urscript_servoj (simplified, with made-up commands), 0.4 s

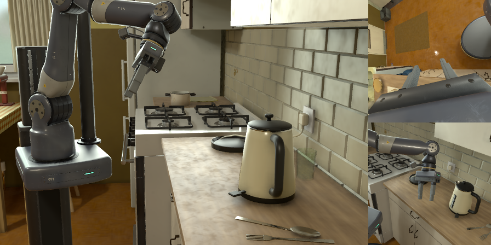R joints -35 22 74 -34 93 -40, 465 136 299, 20 -54 -82, -94 15 -32, 55. Torso joints 519. Camera 1430 -225 446, -86 46 -22, 47 88 0
servoj([-0.6141, 0.3903, 1.2907, -0.5851, 1.6285, -0.6948])
rq_move(129)
set_torso([0.519])

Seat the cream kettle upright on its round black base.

servoj([-0.5692, 0.4609, 1.1733, -0.4016, 1.5662, -0.5130])
